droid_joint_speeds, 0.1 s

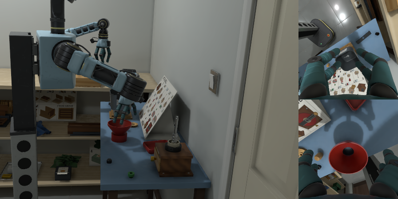R joints 66 32 -87 113 -110 88 33, 370 -53 121, -3 3 -100, -67 -74 0, 112, tips 19 -83 121, 19 83 120, -19 83 120, -19 -83 121. L joints 134 94 -114 113 -84 110 66, 361 437 336, 0 0 -100, 71 70 0, 37, tips 19 26 131, 19 -26 131, -19 -26 131, -19 26 132. Torso joints 766. Base. Camera -91 -1533 653, 35 90 -27, 93 -35 6

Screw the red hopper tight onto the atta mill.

[0.02, -0.19, -0.06, 0.11, -0.10, 0.12, 0.26, 0.00, 0.000, 0.000, 0.000, 0.000, 0.000, 0.000, 0.000, 0.000, 0.000, 0.000, 0.000, 0.000, 0.00, -0.01, 0.00, -0.01, 0.00, 0.00, 0.00, 0.67, 0.000, 0.000, 0.000, 0.000, 0.000, 0.000, 0.000, 0.000, 0.000, 0.000, 0.000, 0.000, 0.000, 0.000, 0.000, 0.00]
